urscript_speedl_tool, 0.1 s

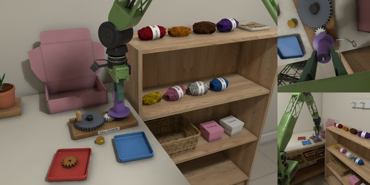R -77 430 812, 0 100 0, -36 0 93, 35. Base. Camera 531, 0 45 89, 100 1 0

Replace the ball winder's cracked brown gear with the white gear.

speedl(in_tool([0.001, 0.001, 0.020, 0.00, 0.00, 0.00]), a=5)
rq_move(255)
set_base([0.000, 0.000, 0.00])
